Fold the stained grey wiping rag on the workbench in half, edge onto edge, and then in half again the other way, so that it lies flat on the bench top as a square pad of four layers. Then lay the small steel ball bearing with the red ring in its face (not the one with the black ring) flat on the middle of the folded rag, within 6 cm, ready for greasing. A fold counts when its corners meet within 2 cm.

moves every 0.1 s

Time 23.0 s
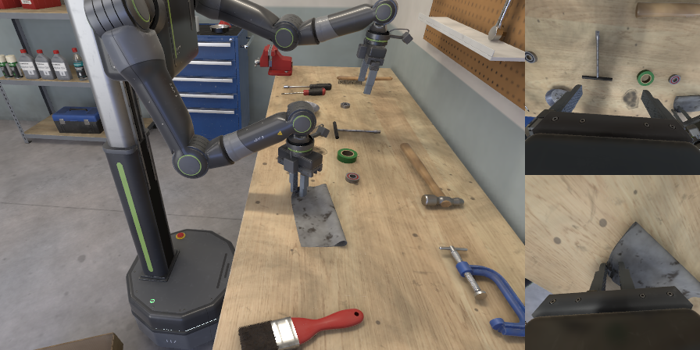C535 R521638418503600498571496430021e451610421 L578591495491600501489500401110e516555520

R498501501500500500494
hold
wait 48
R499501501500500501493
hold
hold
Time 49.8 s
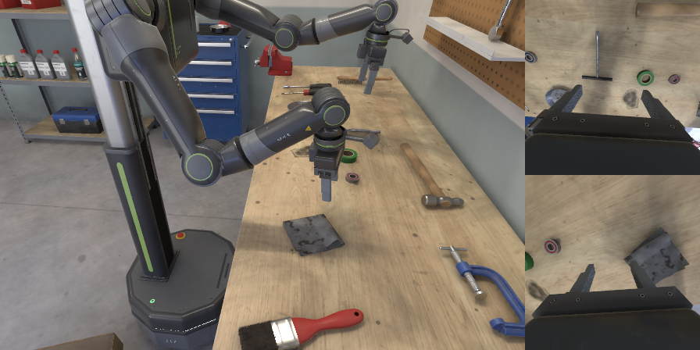C535 R538621399513599506463511408066e464598395 L578591495491600501489500401110e516555520

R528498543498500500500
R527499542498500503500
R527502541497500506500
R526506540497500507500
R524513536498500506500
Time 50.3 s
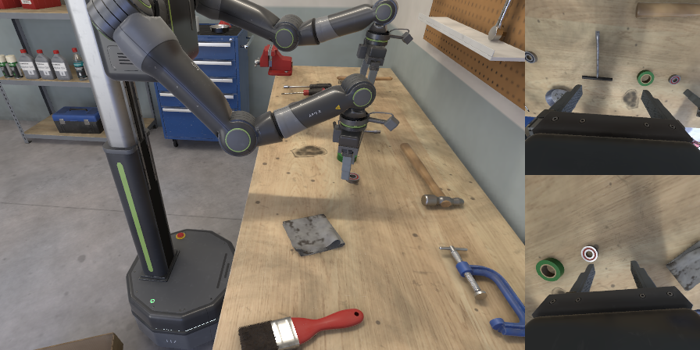C535 R555624424503600502463503407066e481592418 L578591495491600501489500401110e516555520

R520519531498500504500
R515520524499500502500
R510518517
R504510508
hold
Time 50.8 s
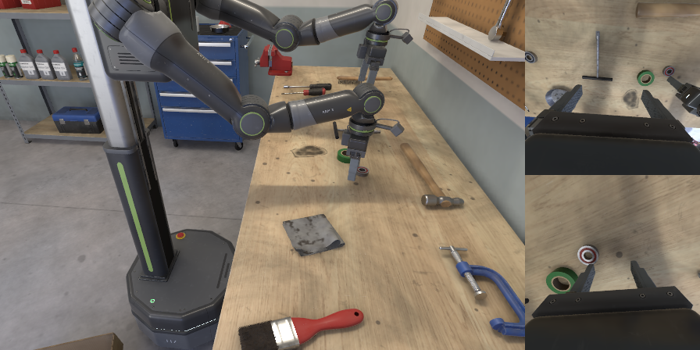C535 R562632434500600500462500407066e488586428 L578591495491600501489500401110e516555520

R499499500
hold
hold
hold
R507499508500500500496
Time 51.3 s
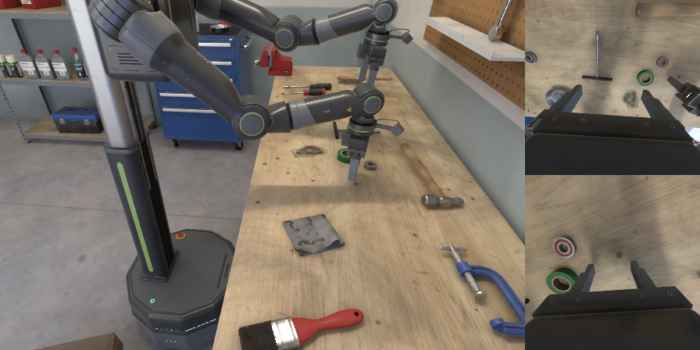C535 R562633434500600500462500407066e488586428 L578591495491600501489500401110e516555520

R515499516
R521500522
R522503523499500500500
R513508515
R503513506
